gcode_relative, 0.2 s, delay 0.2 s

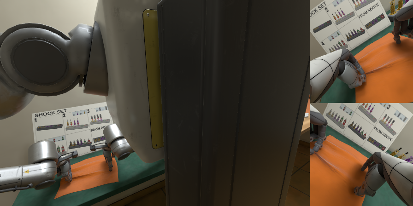R 425 152 16, -1 8 -100, 100 1 -1, 37, tips 13 14 134, 16 87 135, 7 47 80, -11 44 71. L 422 324 14, 0 -9 -100, -100 -1 0, 0, tips 17 -41 131, 18 -56 131, 7 -47 76, -11 -44 67. Base. Camera -235 195 482, 87 -43 -25, -46 -89 -6

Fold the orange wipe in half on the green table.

T1 G91 G1 X0.0 Y0.0 Z0.0 A0.0 B0.0 C0.0 S0.0
T1 M100 (thumb) 1.3 6.2 -1.6
T1 M100 (index) 0.7 -6.1 -1.3
T1 M100 (middle) 0.0 0.0 -1.6
T1 M100 (ring) 0.0 0.1 -2.4
T2 M100 (thumb) 0.1 -1.4 0.0
T2 M100 (index) 0.0 1.7 0.2
T2 M100 (middle) 0.1 -0.2 -2.5
T2 M100 (ring) 0.0 -1.0 -2.5
